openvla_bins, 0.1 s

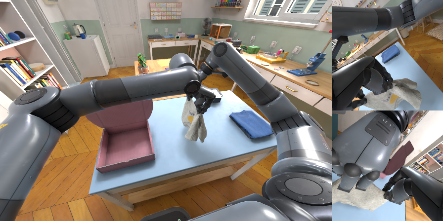R 119 -68 562, 0 73 68, -99 8 -9, 0, tips 13 39 123, 24 51 125, 6 45 63, -14 43 56. L 154 0 484, 1 74 67, -94 24 -25, 0, tips 15 -37 124, 24 -50 125, 6 -50 123, -13 -48 121. Base. Head -14 43. Camera 578, 0 -73 -68

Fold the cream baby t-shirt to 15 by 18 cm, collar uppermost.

127 128 128 128 128 128 0 128 128 128 128 128 128 128 128 128 128 128 128 127 128 129 128 127 127 0 128 128 128 128 128 128 128 128 128 128 128 128 128 128 127 128 128
